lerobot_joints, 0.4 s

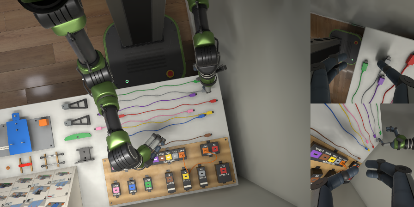R joints -11 17 103 15 -102 -119, 525 -6 155, -27 69 -68, -71 33 62, 14, tips 0 -16 130, 12 15 131, -12 15 130. L joints -5 -35 136 -8 -68 -165, 283 216 23, -11 -2 -99, 98 17 -11, 70, tips 0 44 144, 12 -43 145, -12 -43 145. Torso joints 633. Base. Camera 461 -22 1401, -7 2 -100, 17 98 0
{"right_j1.pos": -10.6, "right_j2.pos": 17.2, "right_j3.pos": 103.4, "right_j4.pos": 15.4, "right_j5.pos": -101.8, "right_j6.pos": -119.0, "right_grip.pos": 11, "right_thumb_x.pos": 0.0, "right_thumb_y.pos": -16.1, "right_thumb_z.pos": 129.5, "right_index_x.pos": 11.5, "right_index_y.pos": 14.7, "right_index_z.pos": 130.6, "right_middle_x.pos": -11.5, "right_middle_y.pos": 14.8, "right_middle_z.pos": 130.4, "left_j1.pos": -4.6, "left_j2.pos": -35.2, "left_j3.pos": 135.9, "left_j4.pos": -8.4, "left_j5.pos": -68.0, "left_j6.pos": -164.9, "left_grip.pos": 56, "left_thumb_x.pos": 0.0, "left_thumb_y.pos": 44.2, "left_thumb_z.pos": 144.0, "left_index_x.pos": 11.5, "left_index_y.pos": -42.7, "left_index_z.pos": 145.0, "left_middle_x.pos": -11.5, "left_middle_y.pos": -43.1, "left_middle_z.pos": 145.3, "t1.pos": 633.5, "forward.pos": 0.0, "left.pos": 0.0, "turn_left.pos": 0.0}

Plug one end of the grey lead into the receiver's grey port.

{"right_j1.pos": -10.6, "right_j2.pos": 17.2, "right_j3.pos": 103.5, "right_j4.pos": 15.4, "right_j5.pos": -101.8, "right_j6.pos": -119.0, "right_grip.pos": 11, "right_thumb_x.pos": 0.0, "right_thumb_y.pos": -16.2, "right_thumb_z.pos": 129.5, "right_index_x.pos": 11.5, "right_index_y.pos": 15.0, "right_index_z.pos": 130.7, "right_middle_x.pos": -11.5, "right_middle_y.pos": 15.4, "right_middle_z.pos": 130.7, "left_j1.pos": -3.4, "left_j2.pos": -32.6, "left_j3.pos": 136.7, "left_j4.pos": -7.9, "left_j5.pos": -69.5, "left_j6.pos": -166.5, "left_grip.pos": 35, "left_thumb_x.pos": 0.0, "left_thumb_y.pos": 30.0, "left_thumb_z.pos": 129.3, "left_index_x.pos": 11.5, "left_index_y.pos": -28.4, "left_index_z.pos": 130.4, "left_middle_x.pos": -11.5, "left_middle_y.pos": -28.3, "left_middle_z.pos": 130.7, "t1.pos": 633.5, "forward.pos": 0.2, "left.pos": 0.1, "turn_left.pos": 0.0}
